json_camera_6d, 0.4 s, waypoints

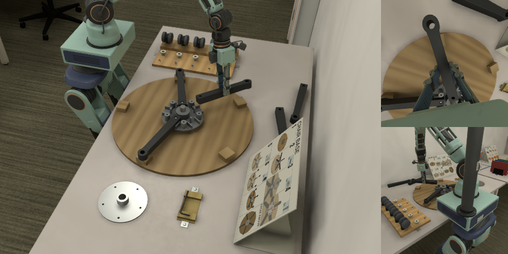R 133 -155 1609, 8 83 55, 43 47 -77, 28. Base. Camera 1116, 1 -71 -70
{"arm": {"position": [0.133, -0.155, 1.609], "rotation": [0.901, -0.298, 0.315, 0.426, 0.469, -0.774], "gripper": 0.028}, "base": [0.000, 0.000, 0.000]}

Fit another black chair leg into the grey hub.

{"arm": {"position": [0.112, -0.136, 1.608], "rotation": [0.926, -0.253, 0.282, 0.373, 0.484, -0.792], "gripper": 0.017}, "base": [0.000, 0.000, 0.000]}
